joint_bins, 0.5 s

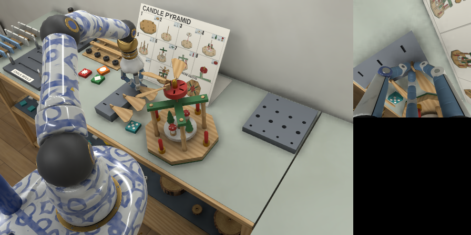R joints -51 68 -36 68 43 55 71, 555 323 57, 1 4 -100, 47 -88 -3, 11, tips 0 -12 147, 12 6 148, -13 7 147. Torso joints 567. Base. Camera -89 -444 879, 52 46 -72, 60 -80 -8

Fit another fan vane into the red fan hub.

128 128 128 128 128 128 128 0 128 130 126 126 127 127 133 125 126 128 128 128 128
